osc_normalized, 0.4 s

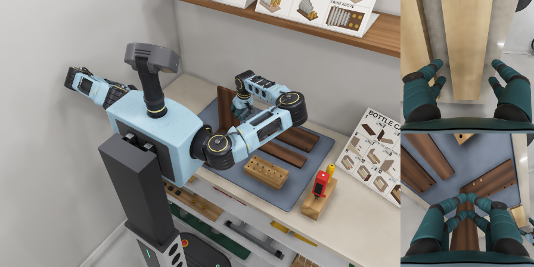R 479 -55 239, 9 15 -98, -86 52 0, 0, tips 18 -7 130, 19 7 130, -19 6 130, -19 -7 130. L 312 467 38, 0 0 -100, -100 -5 0, 84, tips 19 50 131, 19 -50 131, -19 -50 131, -19 51 131. Base. Camera -505 -671 1291, 53 47 -71, 60 -80 -8

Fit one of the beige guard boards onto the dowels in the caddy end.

[0.000, 0.000, 0.000, 0.000, 0.000, 0.000, 1.00, 0.000, 0.000, 0.000, 0.000, 0.000, 0.000, 0.000, 0.000, 0.000, 0.000, 0.000, 0.000, -0.001, -0.003, -0.103, 0.000, 0.000, 0.000, -0.51, 0.000, 0.000, 0.000, 0.000, 0.000, 0.000, 0.000, 0.000, 0.000, 0.000, 0.000, 0.000, 0.000, 0.000, 0.000]
